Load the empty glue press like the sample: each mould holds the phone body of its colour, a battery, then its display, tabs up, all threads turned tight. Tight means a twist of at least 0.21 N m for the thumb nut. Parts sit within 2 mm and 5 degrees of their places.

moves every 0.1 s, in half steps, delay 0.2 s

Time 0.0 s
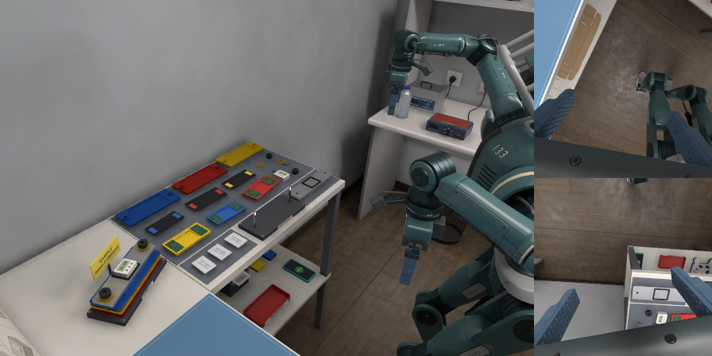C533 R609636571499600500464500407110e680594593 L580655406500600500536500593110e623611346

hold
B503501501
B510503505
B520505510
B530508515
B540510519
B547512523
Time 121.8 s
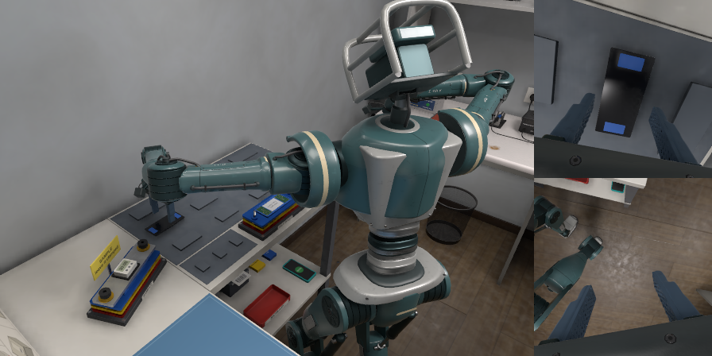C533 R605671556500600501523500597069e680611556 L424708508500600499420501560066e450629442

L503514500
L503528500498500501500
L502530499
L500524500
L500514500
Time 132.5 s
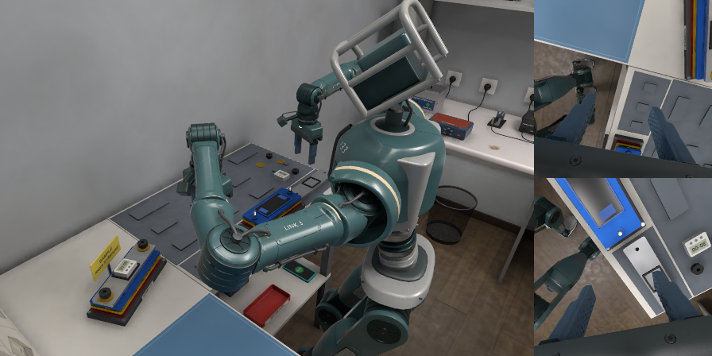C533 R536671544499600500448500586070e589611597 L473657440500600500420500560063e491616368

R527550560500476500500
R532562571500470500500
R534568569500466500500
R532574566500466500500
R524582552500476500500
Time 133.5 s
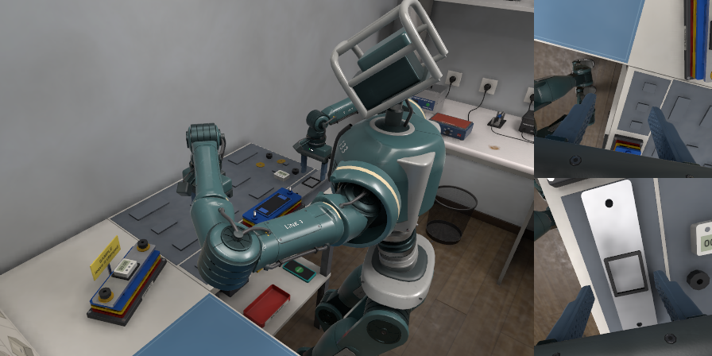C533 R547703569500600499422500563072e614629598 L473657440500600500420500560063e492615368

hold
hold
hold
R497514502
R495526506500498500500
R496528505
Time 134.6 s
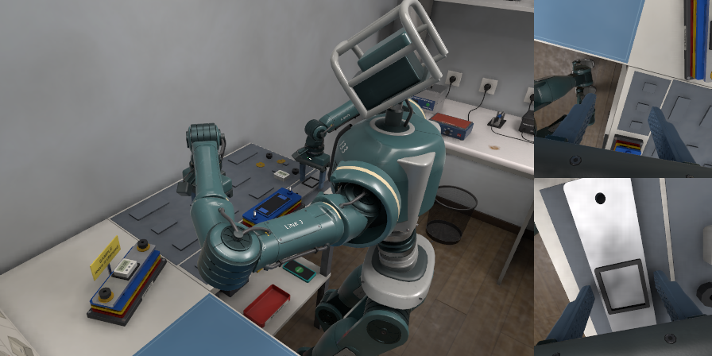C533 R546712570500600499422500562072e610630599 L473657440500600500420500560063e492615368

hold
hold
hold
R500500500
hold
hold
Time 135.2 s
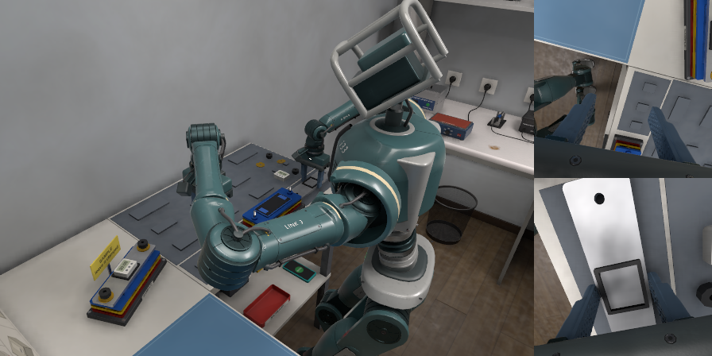C533 R546712570500600499422500562058e610630599 L473657440500600500420500560063e492615368

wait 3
R500474500
R497446500
R491422494
R482408483
R463418467e456470505
R444440452
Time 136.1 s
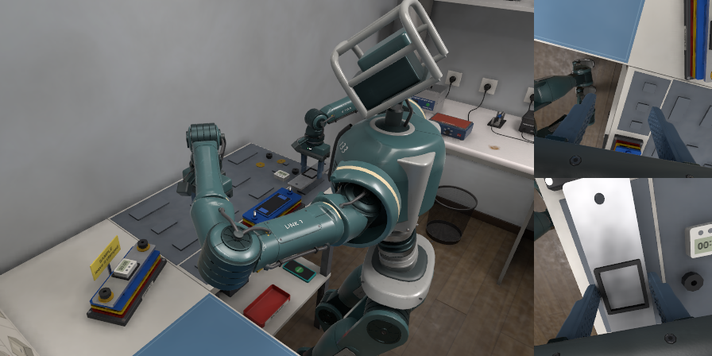C533 R545699569499600499422500562058e613629598 L473657440500600500420500560063e492615368

R432464441
R428486434500500500500
R426496430
R424498432
R424500432
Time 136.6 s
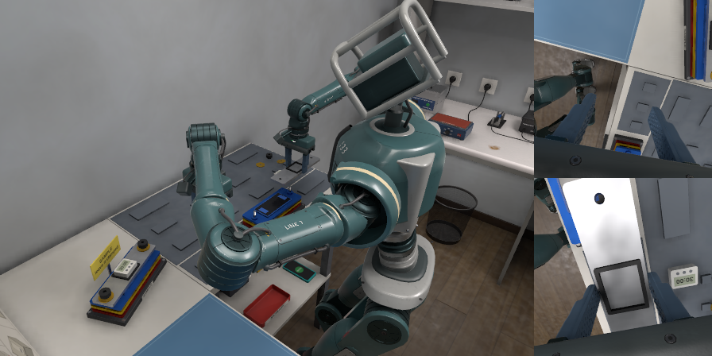C533 R528688554500600500421500562058e590620599 L473657440500600500420500560063e491616368

R424500432e396486460
R423498430e400486452
R424498432501500502500
R426500433
R432502438
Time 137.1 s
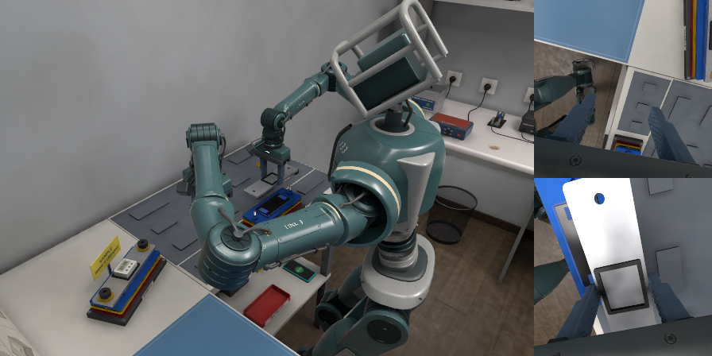C533 R507688534500600500422500562058e560617589 L473657440500600500420500560063e491615368

R449510455
R471518474
R488512491
hold
hold
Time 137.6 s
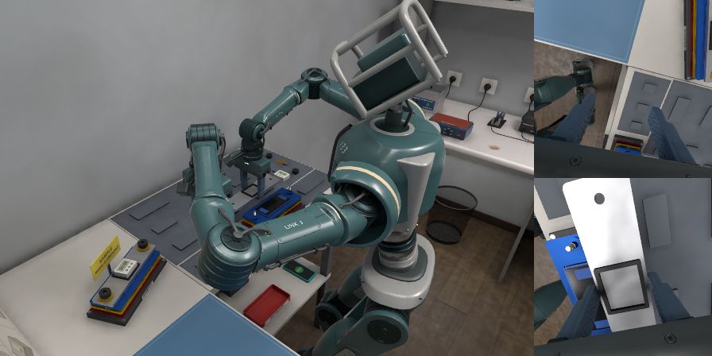C533 R493691521500600500422500562058e543619577 L473657440500600500420500560063e491615368

R500498500
R503498500
R522498499
R543498498
R565498497
R574500495e531486525
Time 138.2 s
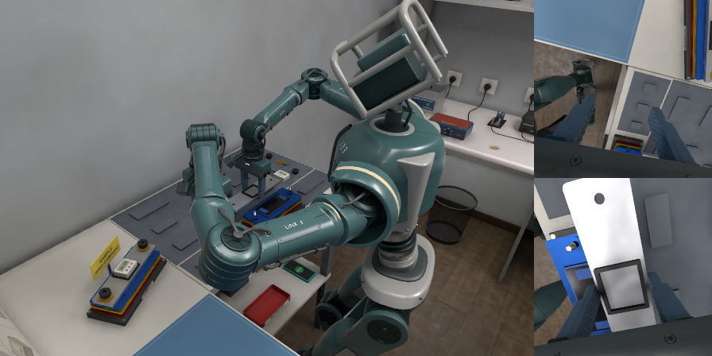C533 R495691521500600500422500562058e543619578 L473657440500600500420500560063e492615368

R556506496
R532510499
R514508499
hold
hold
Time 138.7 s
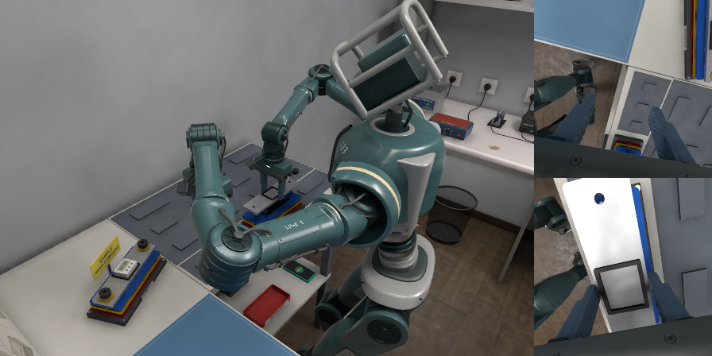C533 R510692521499600500422500562058e549618582 L473657440500600500420500560063e492616368

hold
R498512501
R498524501498500501500
R501526502
R501522502
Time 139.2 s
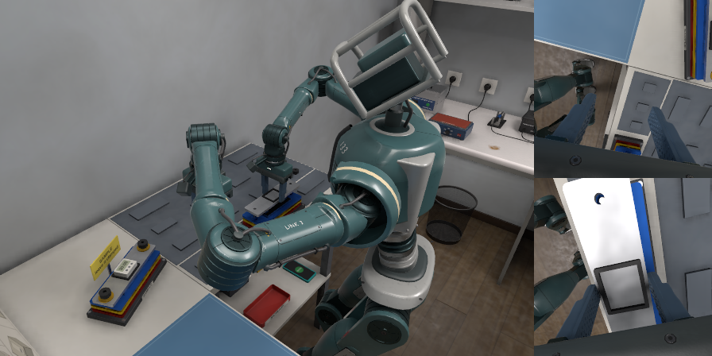C533 R510695521500600500422500562058e549618582 L473657440500600500420500560063e492616368

R500512500
hold
hold
R502502499
R503496500499500498500
R503494500
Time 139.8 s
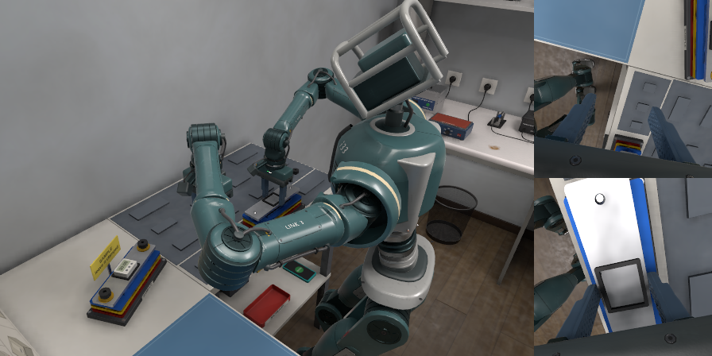C533 R510697521499600499422500562058e549621583 L473657440500600500420500560063e491616368

R502494499
hold
R499502498
R499504498
R500504500
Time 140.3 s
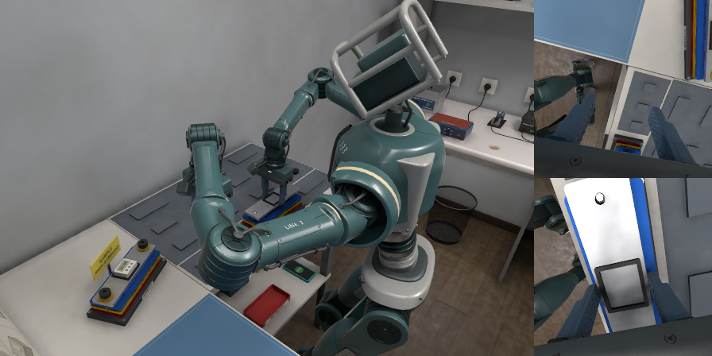C533 R511697521499600499422500562058e549620583 L473657440500600500420500560063e492616368

hold
hold
R502498499
R503494500
hold
R502494499
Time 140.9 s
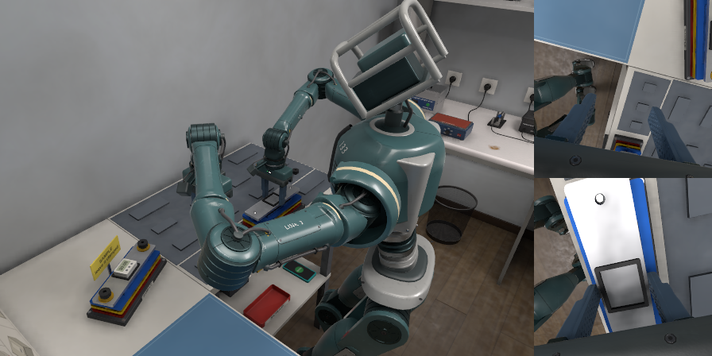C533 R511697521499600499422500562058e549621583 L473657440500600500420500560063e492616368

R502498499
R500502497
R502506499
R502506499
hold
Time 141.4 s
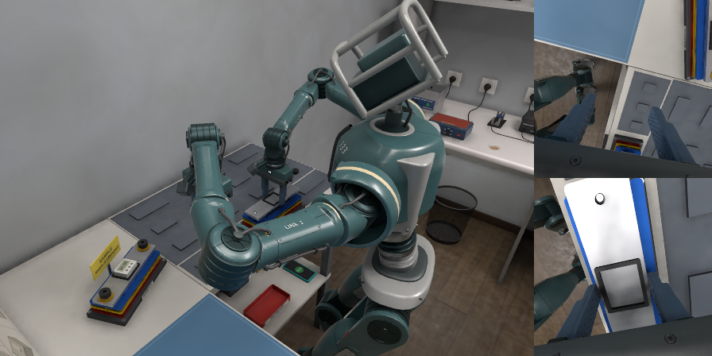C533 R511697521499600499422500562058e549621583 L473657440500600500420500560063e491616368

hold
R500498500
R497494500
hold
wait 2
R500502500
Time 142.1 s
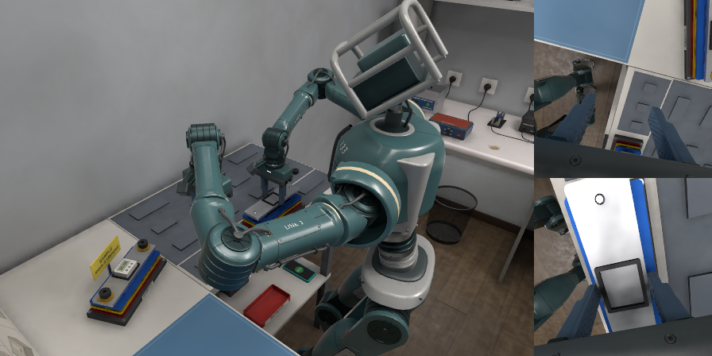C533 R510697521500600499422501562058e549621583 L473657440500600500420500560063e492616368

R500504500
R500504500
R500502500
hold
hold
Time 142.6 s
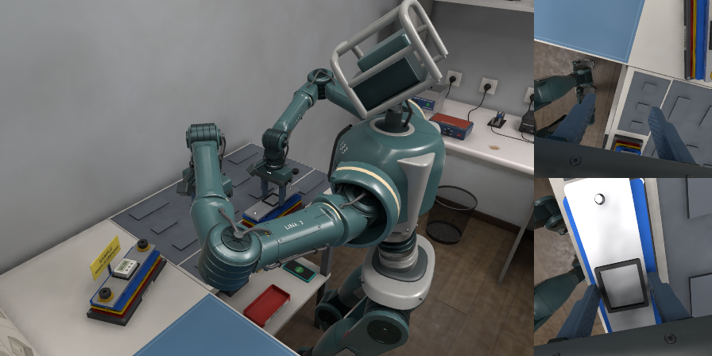C533 R510698521500600499422500562058e549621583 L473657440500600500420500560063e492616368

R500506500
R500510500
R500508500
hold
hold
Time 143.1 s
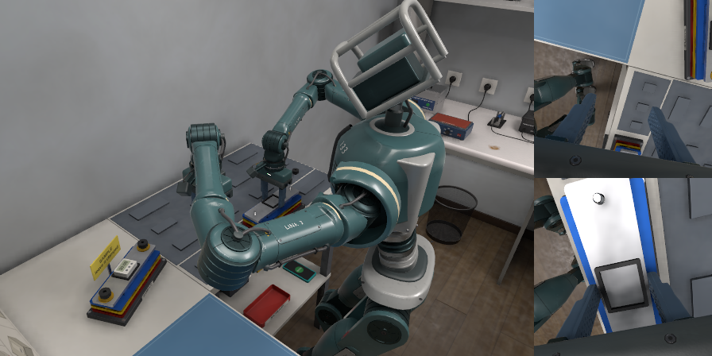C533 R510699521500600499422500562058e549622583 L473657440500600500420500560063e492616368

R500502500500500500510
R500500500
hold
R501494502
R498476511
R496460525500500500479
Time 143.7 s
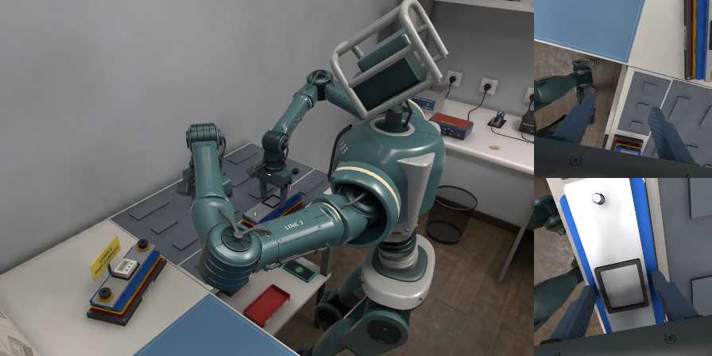C533 R510699521500600499422500562068e549622583 L473657440500600500420500560063e491616368

R492464556
R489478586500502500500
R487492600e557496533
R485498604e553498528
R483500602502502499500
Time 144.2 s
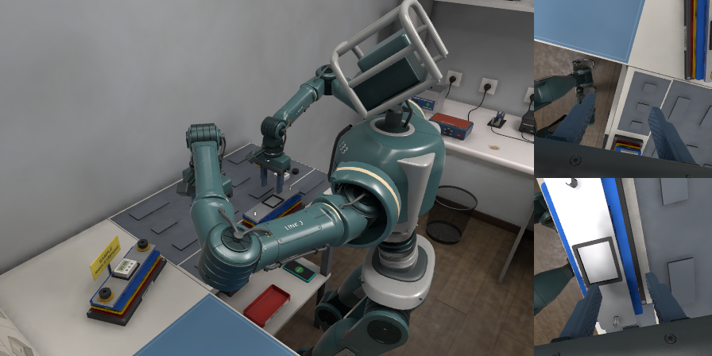C533 R509692533499600499422500562049e558619588 L473657440500600500420500560063e492616368

R486502602
R486502602500502500500
R486500602
R485500601503502500500
R484502599
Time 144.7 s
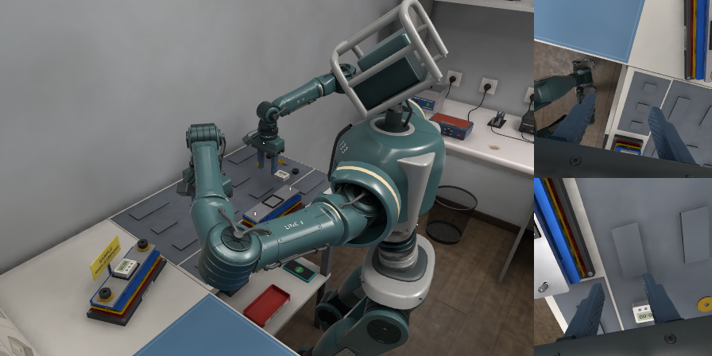C533 R504692561500600499423501564047e571620595 L473657440500600500420500560063e492615368

R485502601500502500500e507500502
R486502602500502500500
R485508601503502500500
R486522592503502500500
R488548571
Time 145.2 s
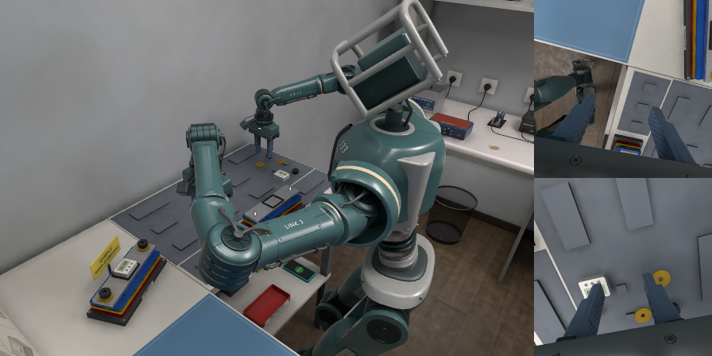C533 R500692590500600499424501565047e574622596 L473657440500600500420500560063e492615368

R493570545
R497566520
R498546504
R499524498
hold
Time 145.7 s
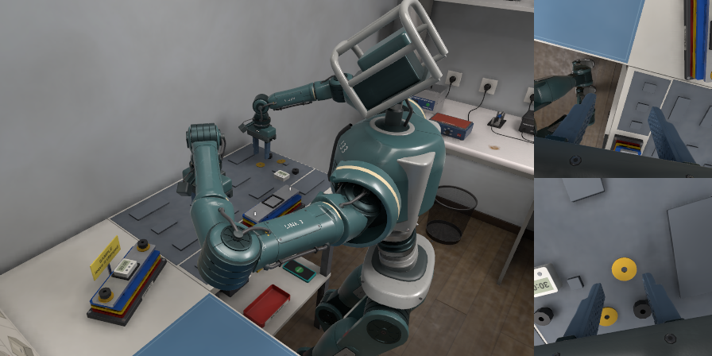C533 R498705606500600499425500566047e570629595 L473657440500600500420500560063e492615368

hold
R500500500
R500502500
R497514500
R494526499
R496528498
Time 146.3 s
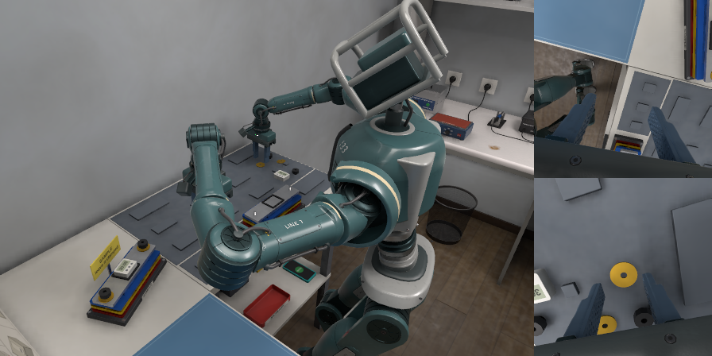C533 R498708606499600500425500566047e569631595 L473657440500600500420500560063e492615368

R499524498
R500514500
hold
hold
R500502500
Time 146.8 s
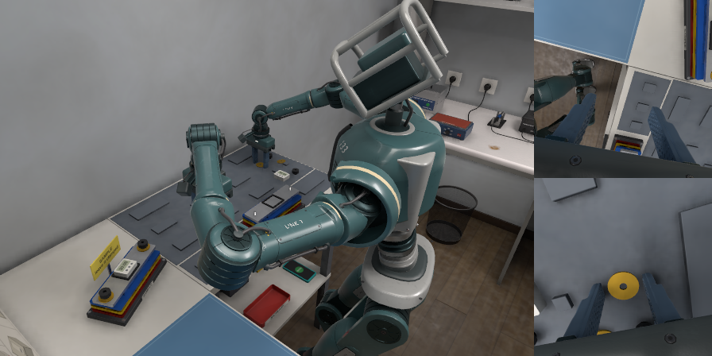C533 R497714606500600500425500566047e567633594 L473657440500600500420500560063e492615368

R500504500500500500484
hold
hold
hold
hold
R500504500500500500497
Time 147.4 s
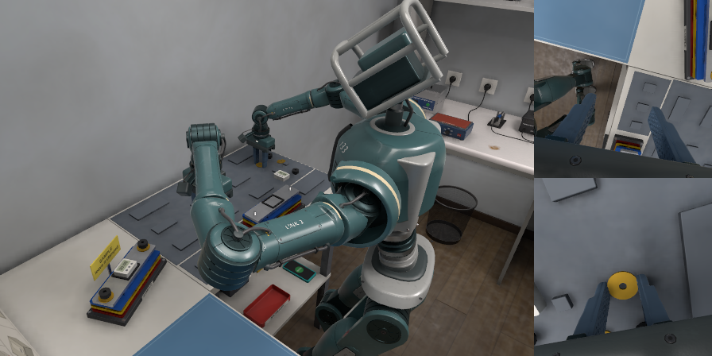C533 R497714606499600500425500566033e567634594 L473657440500600500420500560063e492615368

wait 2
R500476500
R500444500
R500414493
R500404480e516452505
R499412451
R501436424
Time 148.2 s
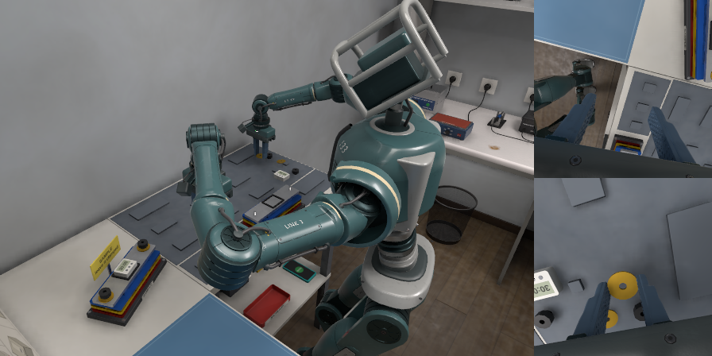C533 R497701605499600500425499566033e570629595 L473657440500600500420500560063e492615368

R501462404
R501486394
R502496392
R502500392e474488489
R501500390e469484485
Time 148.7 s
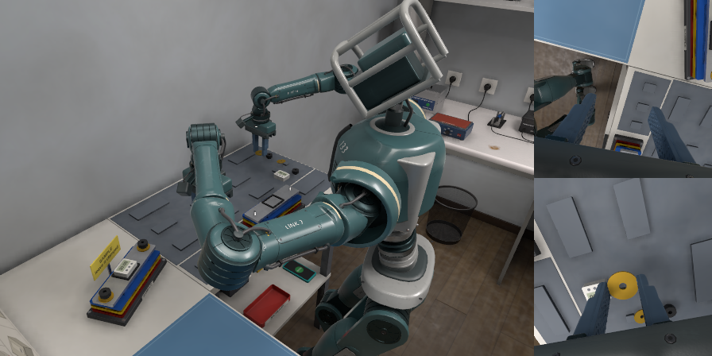C533 R498689581499600500425499566033e572621595 L473657440500600500420500560063e492615368

R502500392
R502500392
R502500392
R502500392
R501498390
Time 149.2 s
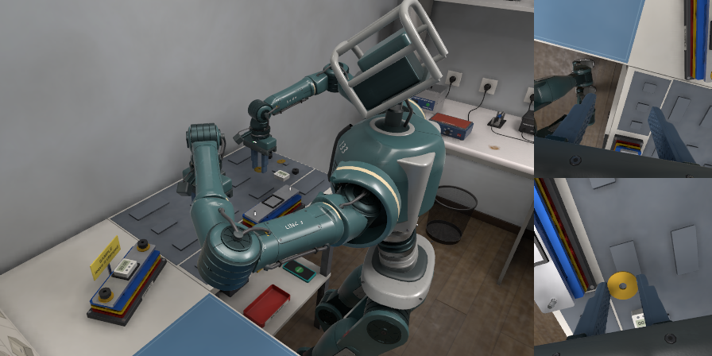C533 R498688551499600500425499566033e562618591 L473657440500600500420500560063e491615368

R502498392e439492455
R502500392e441488451
R501500394
R502502402
R501512427
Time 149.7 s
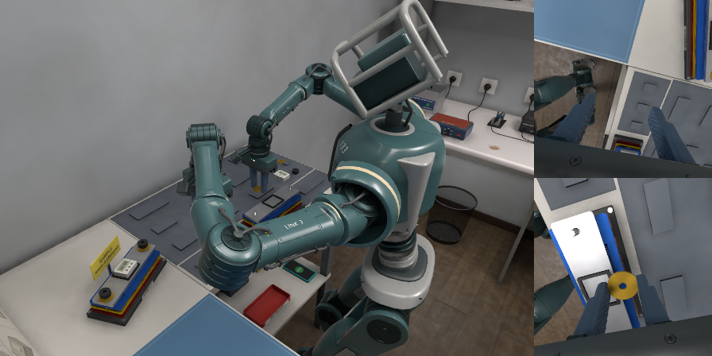C533 R499689521500600500425500566033e546616580 L473657440500600500420500560063e491615368

R501520454
R501514482
R499504496
hold
hold
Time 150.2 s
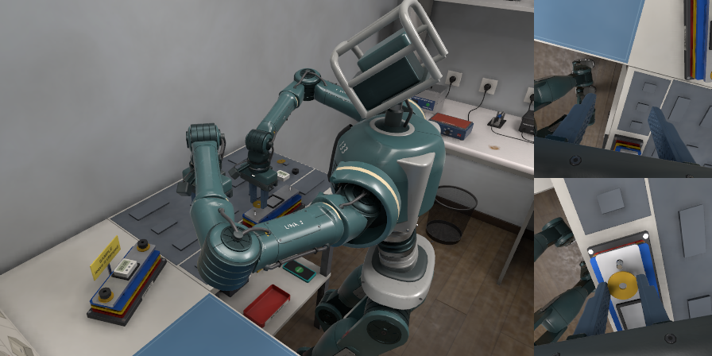C533 R499691506500600500425500566033e536617569 L473657440500600500420500560063e491616368

R489506488
R481514477
R486514481
R495512494
R500512500
R501516502500500503500
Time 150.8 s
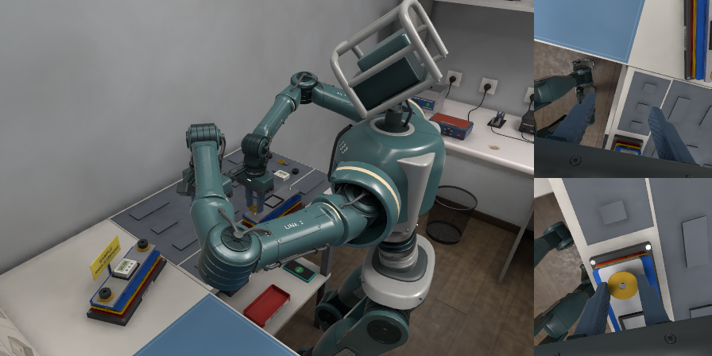C533 R496693503500600500425500566033e533619566 L473657440500600500420500560063e492616368

R500518500
R500518500
R500512500
hold
hold
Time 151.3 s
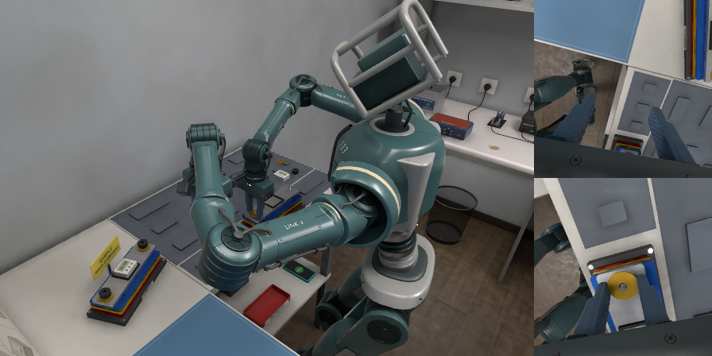C533 R496698503499600500425499566033e533621566 L473657440500600500420500560063e491616368

R500500500500500500510
hold
hold
hold
R500498500
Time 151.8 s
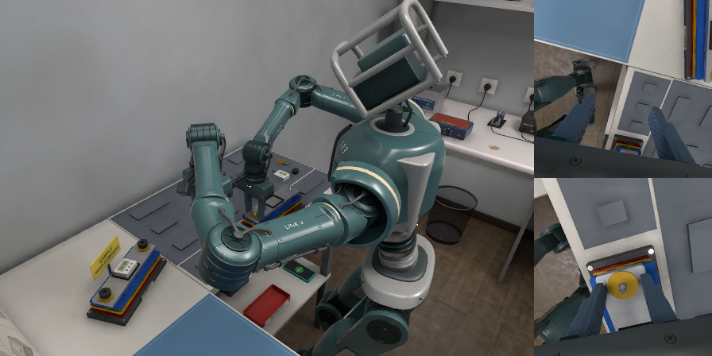C533 R496698503499600500425499566043e533621566 L473657440500600500420500560063e491616368

hold
R500496503
R502478516
R507462532499504498504
R512470556498520497500
R514484576498534494500
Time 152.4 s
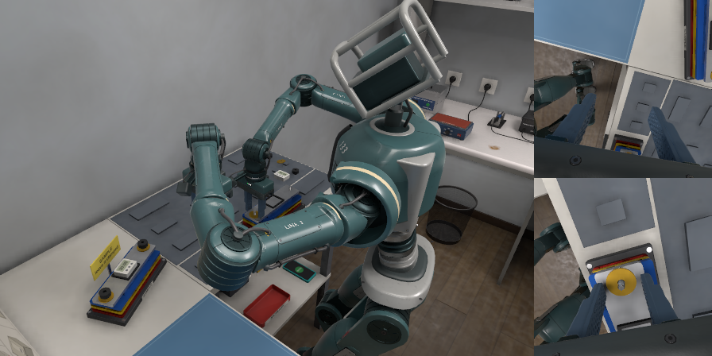C533 R496696504499600500425499566043e534620567 L473657440500600500420500560063e492616368

R519494593498540494500e560490560
R521498599496538495500
R520500605498538494500
R520502605500536493500
R519502603500536493500
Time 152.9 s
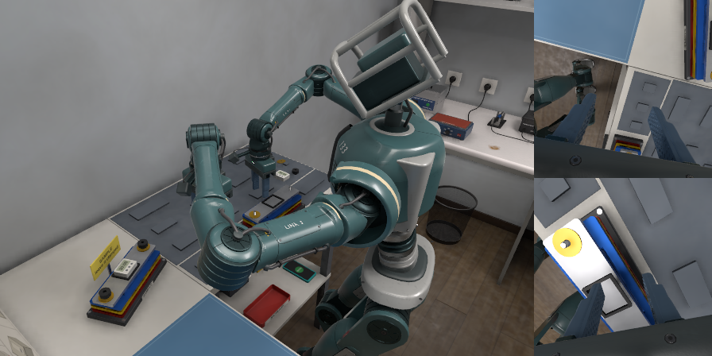C533 R501691526502600497447504585047e549617582 L473657440500600500420500560063e492616368

R521500602500538493500
R522500603500538493500e563502531
R520500605500536493500e558498524
R519500603500536493500
R518500601500536493500
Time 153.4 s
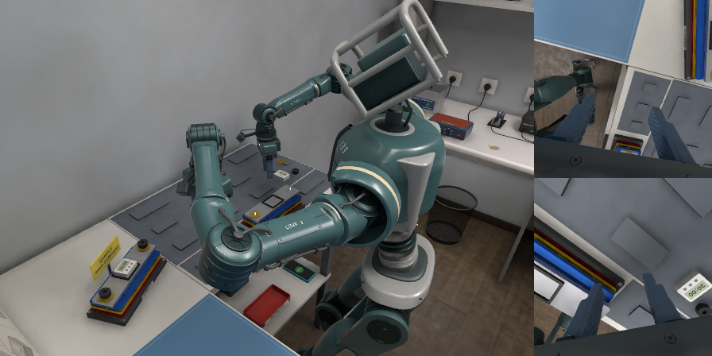C533 R506692555507600493481508598047e567619593 L473657440500600500420500560063e492615368

R519502603501536492500
R520502605501536492500
R520500605503538490500
R521500602504538492500
R520506597503542490500e506502501
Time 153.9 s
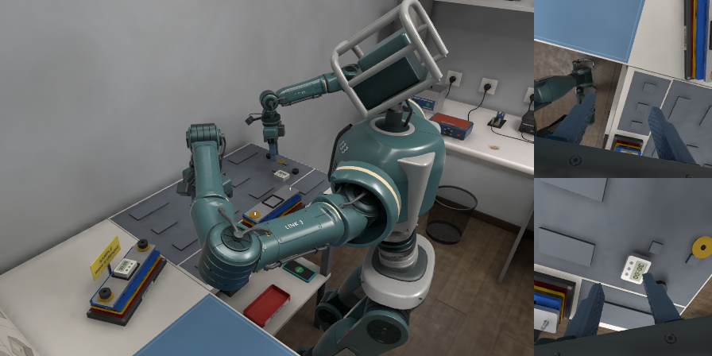C533 R512692584511599489517509598047e579621597 L473657440500600500420500560063e492615368

R519516590503542488500e490502497
R512544570502526493500
R508570551
R503566528
R502550509
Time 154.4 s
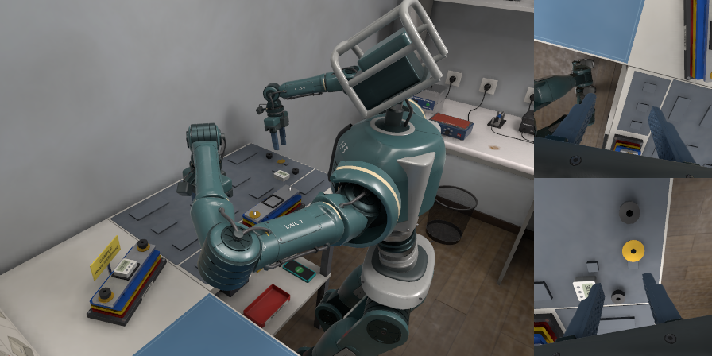C533 R517697609516598486550504586047e579624597 L473657440500600500420500560063e492615368

R500526500
hold
hold
hold
hold
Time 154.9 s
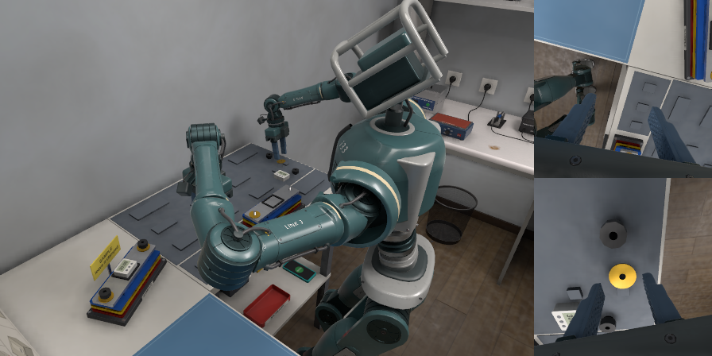C533 R517708613515598486550504586047e576629597 L473657440500600500420500560063e492615368

R500512497505500504500
R502526496508500507500
R505528496
R503522498501500502500
R502514499
R502506499
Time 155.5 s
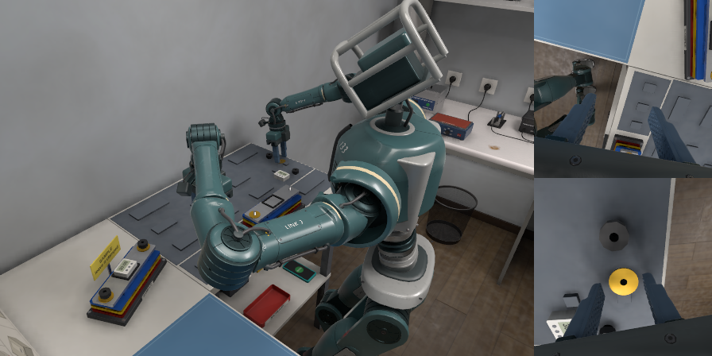C533 R518712612512599490550503587047e578630598 L473657440500600500420500560063e492615368

hold
hold
R500498500500500500483
hold
R500500500
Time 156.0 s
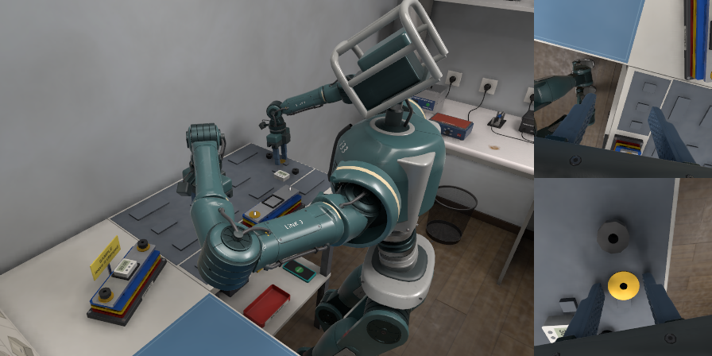C533 R518714612512599490550503587047e578630598 L473657440500600500420500560063e492615368

hold
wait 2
R500472500
R499442498
R502416489
R503406473500500500500
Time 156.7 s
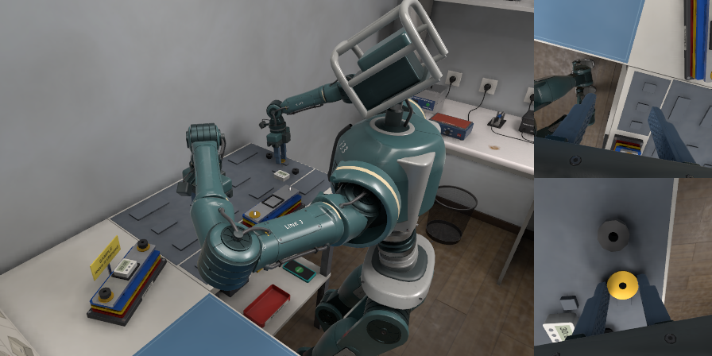C533 R518713612512599490550503587035e579629598 L473657440500600500420500560063e492615368

R505418446501500502500
R512444422502500503500e537470503
R513470403504500505500
R514488395504500505500
R515498392502500506500
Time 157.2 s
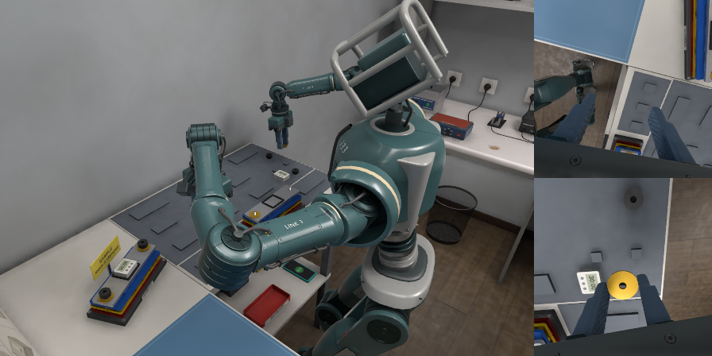C533 R520690601510599492550502587035e588621599 L473657440500600500420500560063e492615368

R514500395502500506500
R515500392504500505500
R513500393502500503500
R515502392501500504500e468484494
R514500395502500506500e458484491
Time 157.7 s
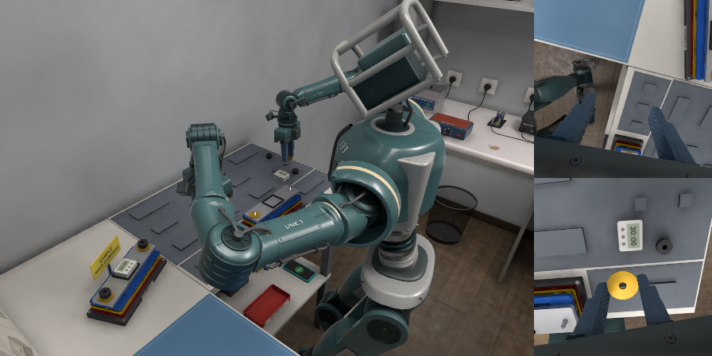C533 R524688572505600496550501587035e591619599 L473657440500600500420500560063e492615368

R514500398504500505500e447486489
R515504402504500505500e439486485
R510512426
R507518455
R503514480498502501500
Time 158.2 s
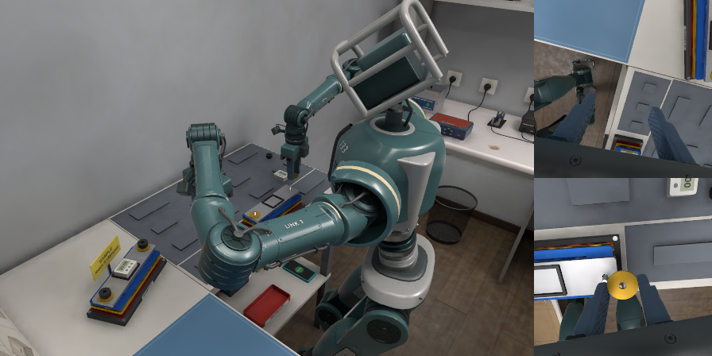C533 R528689543500600500549500587035e578615596 L473657440500600500420500560063e491615368

hold
R500500500500500500500
hold
R497502502
R486508511
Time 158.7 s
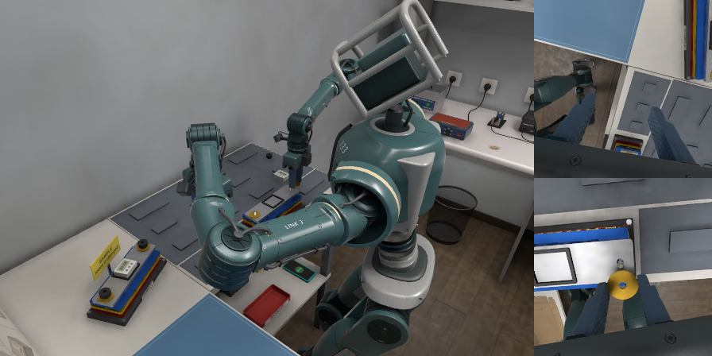C533 R529692537499600500550501587035e573616595 L473657440500600500420500560063e491615368

R476512518
R481514514
R494512505
R500512500501500502500
R500514500
